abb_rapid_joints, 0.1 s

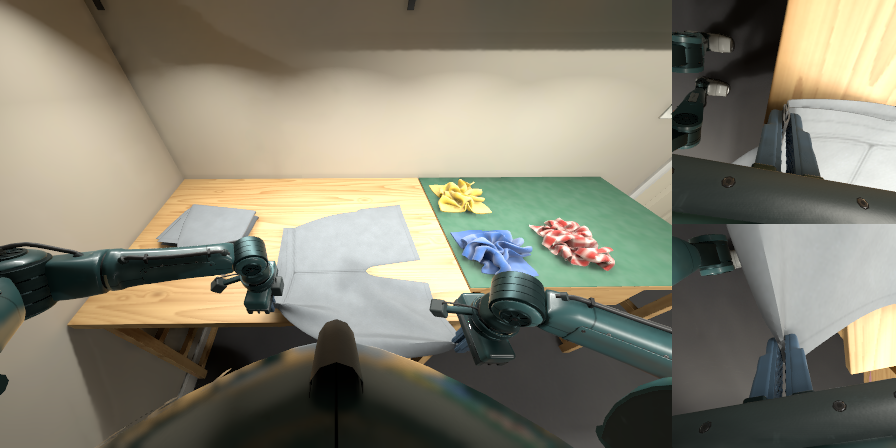R joints 17 67 -48 135 53 -86 -30, 270 -261 892, 1 0 -100, 100 0 1, 5. L joints 63 44 -95 109 63 -75 -20, 377 169 846, 0 1 -100, 100 0 0, 6. Torso joints 480. Base. Head 0 45. Camera 111 0 1410, 71 0 -71, 0 -100 0
T_ROB_R: MoveAbsJ [16.9,67.4,-48.3,135.3,53.4,-85.9,-30.5], vmax, fine, tool0;
T_ROB_R: g_MoveTo 5.3;
T_ROB_L: MoveAbsJ [62.8,43.7,-95.3,108.6,62.7,-75.0,-20.1], vmax, fine, tool0;
T_ROB_L: g_MoveTo 6.4;
Set_torso [479.9];
Set_base [0.0,0.0,0.0];
Set_head [0.1,45.1];

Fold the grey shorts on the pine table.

T_ROB_R: MoveAbsJ [14.0,70.6,-48.8,139.2,51.9,-84.0,-27.9], vmax, fine, tool0;
T_ROB_R: g_MoveTo 7.0;
T_ROB_L: MoveAbsJ [61.5,45.5,-96.0,113.7,60.4,-75.8,-16.5], vmax, fine, tool0;
T_ROB_L: g_MoveTo 7.5;
Set_base [-0.1,-0.1,0.0];
Set_head [0.1,45.0];
